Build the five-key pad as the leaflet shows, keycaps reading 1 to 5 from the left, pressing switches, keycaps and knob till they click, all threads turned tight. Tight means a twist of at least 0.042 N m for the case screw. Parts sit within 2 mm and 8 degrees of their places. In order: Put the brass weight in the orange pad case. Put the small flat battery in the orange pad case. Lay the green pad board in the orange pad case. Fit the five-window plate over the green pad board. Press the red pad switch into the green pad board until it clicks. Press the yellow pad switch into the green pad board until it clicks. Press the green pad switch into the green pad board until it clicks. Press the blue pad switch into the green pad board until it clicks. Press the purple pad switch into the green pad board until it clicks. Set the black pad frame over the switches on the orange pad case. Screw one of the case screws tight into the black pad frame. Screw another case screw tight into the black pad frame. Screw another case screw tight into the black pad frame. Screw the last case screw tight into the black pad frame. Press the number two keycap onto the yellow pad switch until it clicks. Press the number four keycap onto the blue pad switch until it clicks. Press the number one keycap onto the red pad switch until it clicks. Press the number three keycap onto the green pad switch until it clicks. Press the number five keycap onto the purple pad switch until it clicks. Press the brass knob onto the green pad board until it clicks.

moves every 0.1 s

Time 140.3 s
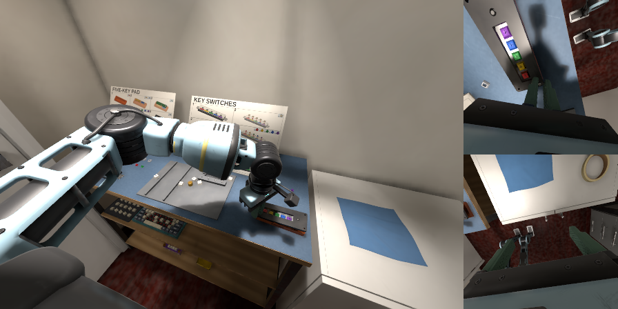C536 R614569269500600501595500467110e633517194 L521611321501600500425501434012e445539320

L500500501500447500500e502495499
L500500500500447500500
L500500500500447500500
L499502500499447500500e501497500
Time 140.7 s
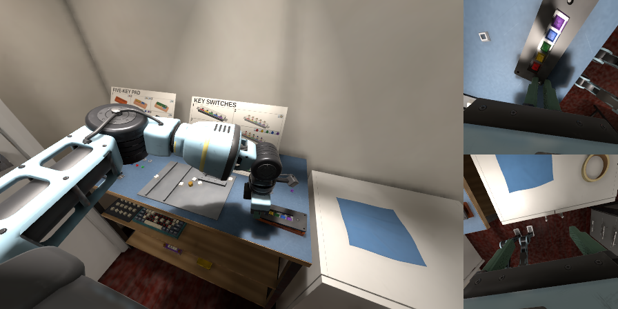C536 R614570269500600501595500467110e633517194 L521612321501600500497500400012e446538320

L500501500499447500500
L500502500500447500500
L501502501500457500500e503496499
L501503501500478500500
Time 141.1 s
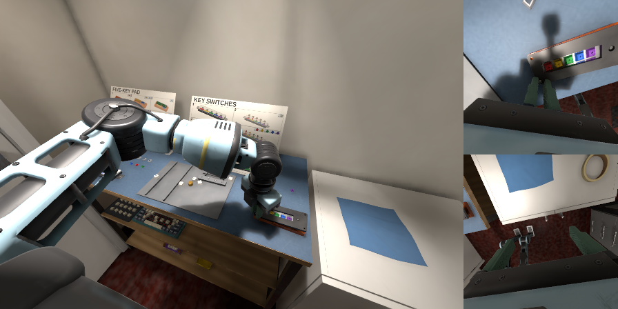C536 R614569269500600501595500467110e633517194 L521611321501600500560499420012e446536319

hold
L500503501
hold
L500503501500500500488
hold
